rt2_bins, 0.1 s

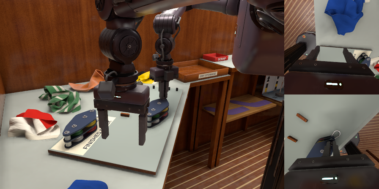R 377 -84 82, 0 0 -100, -73 -69 0, 7. L 385 347 147, 0 0 -100, 100 1 0, 79. Base. Camera 223 737 416, 27 -89 -37, -96 -29 0

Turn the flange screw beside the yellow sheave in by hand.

0 128 128 128 129 127 82 254 128 128 128 128 128 128 71 128 128 128
